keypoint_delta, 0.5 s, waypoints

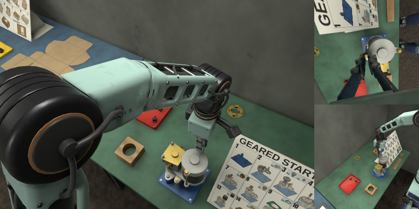R 77 646 330, -1 100 -1, -49 -1 -87, 9. Base. Camera 1719, -8 79 61, 100 10 0

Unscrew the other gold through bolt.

R501500502470500492530500505 B500500500
